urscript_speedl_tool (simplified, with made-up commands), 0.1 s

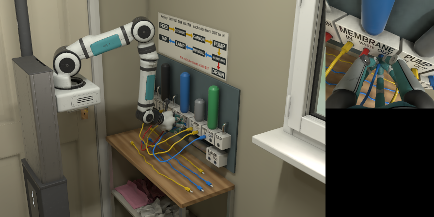R 86 950 2101, 70 45 56, 30 52 -80, 6, tips 0 -10 146, 9 -3 143, 6 8 145, -6 11 145, -12 -5 145. Base. Camera 1956, 0 38 93, 100 1 0

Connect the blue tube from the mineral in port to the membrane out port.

speedl(in_tool([-0.013, 0.005, -0.026, 0.00, 0.00, 0.00]), a=5)
rq_move(255)
set_thumb([0.000, -0.181, 0.096])
set_index([0.195, -0.065, 0.140])
set_middle([0.126, 0.170, 0.150])
set_ring([-0.119, 0.170, 0.145])
set_little([-0.195, -0.065, 0.145])
set_base([0.006, 0.000, 0.01])
